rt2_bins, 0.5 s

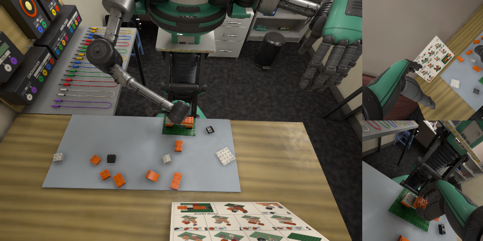R 354 -34 82, 1 0 -100, -100 -1 -1, 26, tips 15 25 124, 23 66 125, 6 66 125, -10 43 56, -22 42 51. L 457 261 486, 0 0 -100, -97 25 0, 96, tips 15 12 123, 21 -106 124, 4 -106 125, -13 -107 122, -28 -104 102. Base. Camera 773 -18 739, -53 1 -85, -3 100 3

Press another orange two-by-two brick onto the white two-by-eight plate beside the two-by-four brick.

0 128 128 126 128 128 128 227 128 118 133 128 132 130 129 134 131 128 128 128 128 128 128 128 128 128 128 128 128 0 128 128 128 128 128 128 128 128 128 128 128 128 128 128 128 128 128 128
